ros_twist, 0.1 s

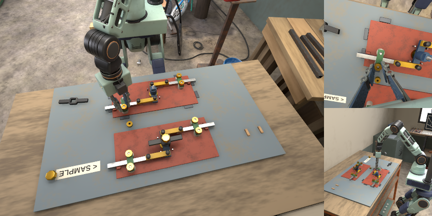R 492 -100 65, 0 0 -100, -46 89 0, 24. Base. Camera 863 -27 615, -51 12 -85, 20 98 2

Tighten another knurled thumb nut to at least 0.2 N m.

twist: {linear: {x: -0.004, y: 0.004, z: -0.001}, angular: {x: 0.01, y: 0.01, z: -0.36}}
gripper: {position: 0.009}
cmd_vel: {linear: {x: 0.000, y: 0.000}, angular: {z: 0.00}}
